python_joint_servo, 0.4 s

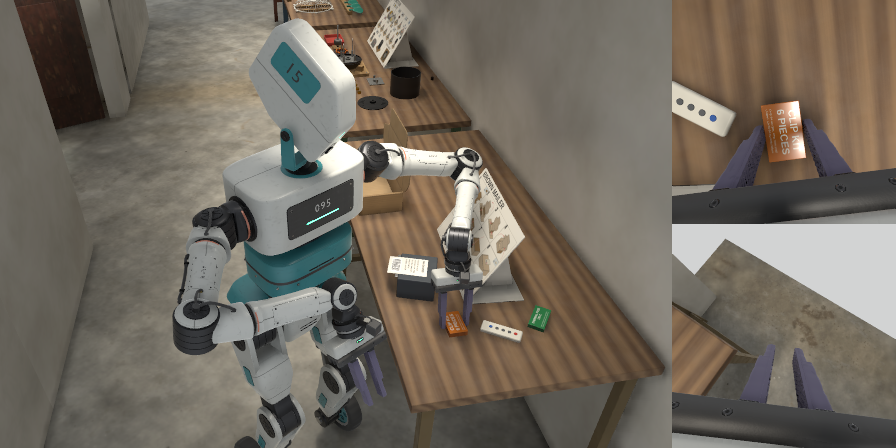R joints 93 40 -99 120 -117 77 -91, 481 -128 946, 42 4 -91, -7 -99 -7, 26. L joints 54 69 -74 124 -115 73 -154, 384 269 836, 15 -9 -98, -49 -87 0, 56. Torso joints 387. Base. Camera 1074 -722 2039, -62 51 -60, 64 77 -1
right.servo_j([1.623, 0.702, -1.735, 2.095, -2.035, 1.338, -1.581])
right.gripper.move(0.026)
left.servo_j([0.943, 1.198, -1.297, 2.164, -2.009, 1.278, -2.683])
left.gripper.move(0.056)
torso.move(0.387)
base.move(0.000, 0.000, 0.000)

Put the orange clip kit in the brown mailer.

left.gripper.move(0.048)
